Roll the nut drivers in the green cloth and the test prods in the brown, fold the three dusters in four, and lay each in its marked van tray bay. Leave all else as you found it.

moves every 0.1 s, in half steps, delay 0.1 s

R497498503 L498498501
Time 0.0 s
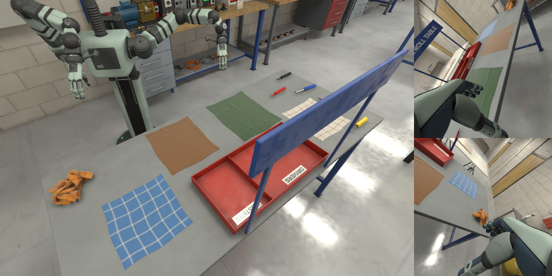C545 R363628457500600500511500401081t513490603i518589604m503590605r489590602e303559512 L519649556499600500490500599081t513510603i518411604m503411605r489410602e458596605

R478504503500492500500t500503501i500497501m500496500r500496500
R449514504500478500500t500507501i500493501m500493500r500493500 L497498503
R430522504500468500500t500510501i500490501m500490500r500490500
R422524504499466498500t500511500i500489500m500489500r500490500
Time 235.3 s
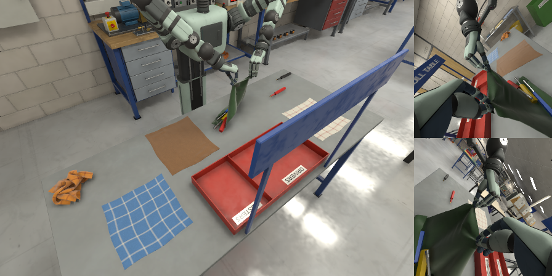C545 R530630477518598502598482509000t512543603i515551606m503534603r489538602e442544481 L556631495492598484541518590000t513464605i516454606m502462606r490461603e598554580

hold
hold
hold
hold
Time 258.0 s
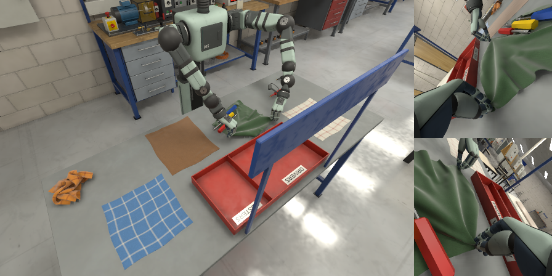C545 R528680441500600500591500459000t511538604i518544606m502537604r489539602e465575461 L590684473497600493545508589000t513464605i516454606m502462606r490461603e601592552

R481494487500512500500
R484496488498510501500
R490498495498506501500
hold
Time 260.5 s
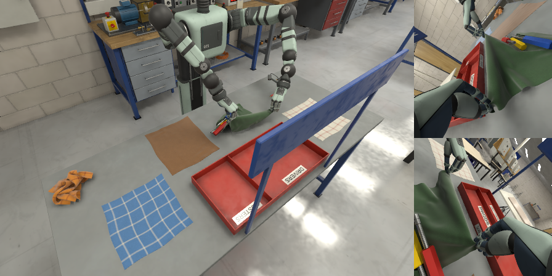C545 R527657443500600500587500451000t511539604i518544606m502538604r489539602e458558468 L587670476497600493545508589000t513464605i516454606m502462606r490461603e602581556

R500484506 L497490503e501500502
Le499502498
hold
hold
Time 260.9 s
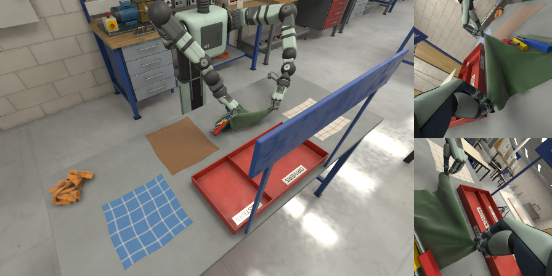C545 R528655444500600500587500451000t511539604i518543606m502538604r489539602e457556470 L587668476497600493545508589000t513464605i516454606m502462606r490461603e602580557

hold
hold
hold
hold
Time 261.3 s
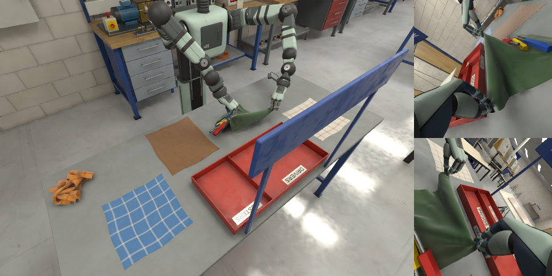C545 R528655444500600500587500451000t511539604i518543606m502538604r489539602e457556470 L587668476497600493545508589000t513464605i516454606m502462606r490461603e602580557

hold
hold
hold
hold
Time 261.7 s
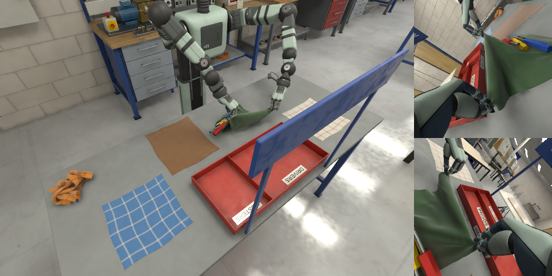C545 R528655444500600500587500451000t511539604i518544606m502538604r489539602e457556470 L587668476497600493545508589000t513464605i516454606m502462606r490461603e602580557

hold
R495500512 L497498505
R492502520500502500500 L494500508
R489504525 L493500511
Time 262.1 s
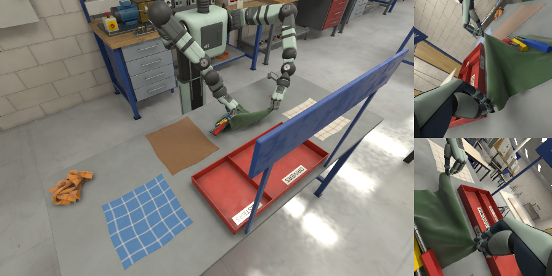C545 R527655446500600500587500450000t511539604i518544606m502538604r489539602e457556470 L586669476497600493545508589000t513464605i516454606m502462606r490461603e602580558

R489504525498504501500 L493500511
R488506523 L493500511
R490506522500502500500 L493500511
R490504522500504500500 L494500508
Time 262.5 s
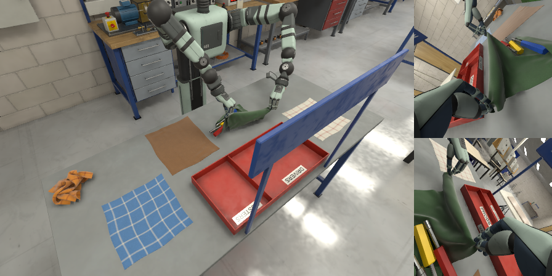C545 R525657450500600500586500449000t511539604i518544606m502538604r489539602e457555470 L585669478497600493545508589000t513464605i516454606m502462606r490461603e603580559

R488504523500504500500 L492500509
R489506525500502500500 L493500511
R489506525500502500500 L493500511
R491504524500504500500 L494500508
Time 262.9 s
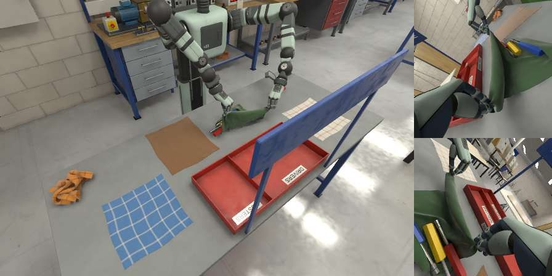C545 R522658455500600500584500446000t511539604i518544606m502538604r489539602e457554471 L584669480497600493545508589000t513464605i516454606m502462606r490461603e603579560

R491504524 L494500508
R491506524500502500500 L493500511
R488506523500504500500 L493502511
R490510522500504500500 L495504510
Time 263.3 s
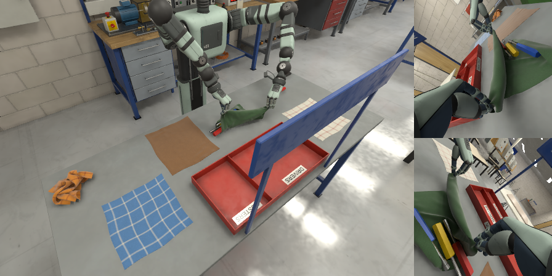C545 R520660460500600500583500444000t511539604i518543606m502538604r489539602e458554471 L582670482497600493545508589000t513464605i516454606m502462606r490461603e604579560

R492514521500504500500 L497506509
R492516521500504500500 L497508509
R494514519 L497508509
R492516521500504500500 L495508510
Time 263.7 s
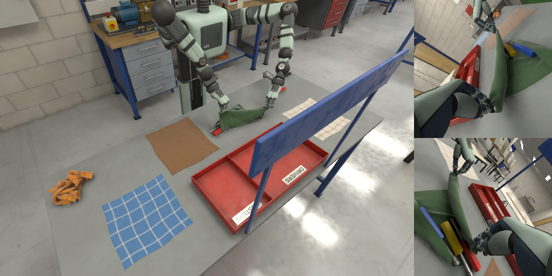C545 R519663464500600500581500442000t511539604i518543606m502538604r489539602e461556470 L582671483497600493545508589000t513464605i516454606m502462606r490461603e604580561

R492516521 L494508508
R492516521500504500500 L494508508
R492516521500504500500 L497510509
R494516519500504500500 L497508509
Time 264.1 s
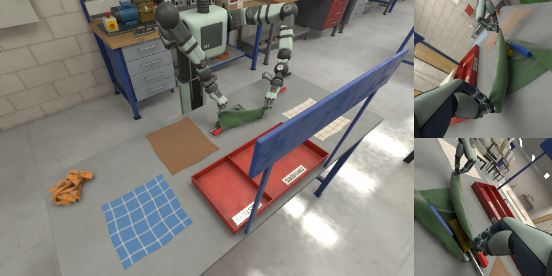C545 R518667468500600500580500439000t511539604i518543606m502538604r489539602e465558469 L581674485497600493545508589000t513464605i516454606m502462606r490461603e604581561

R492516521500504500500 L495508510
R492514521 L494508508
R494514519500504500500 L496508508498498501500
R495508512 L498504507
